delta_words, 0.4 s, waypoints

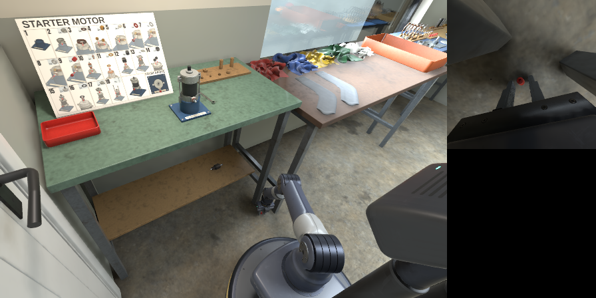R 381 1336 807, 0 100 0, 97 0 23, 30. Base. Camera 1353, 6 69 72, 100 -9 0

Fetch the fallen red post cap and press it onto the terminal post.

R right 0 tipaway 0 close 22 B500500500
